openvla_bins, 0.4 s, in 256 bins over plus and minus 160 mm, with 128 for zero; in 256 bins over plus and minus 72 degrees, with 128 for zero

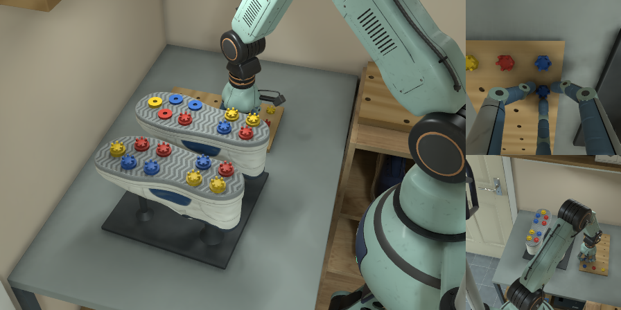R 20 -60 1310, -1 71 70, -72 48 -50, 30, tips 0 -23 147, 20 11 146, -20 12 146. Base. Camera 895, 1 -72 -70

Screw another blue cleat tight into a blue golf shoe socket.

128 128 128 128 128 128 31 128 134 128 123 125 128 133 126 128 128 128 128
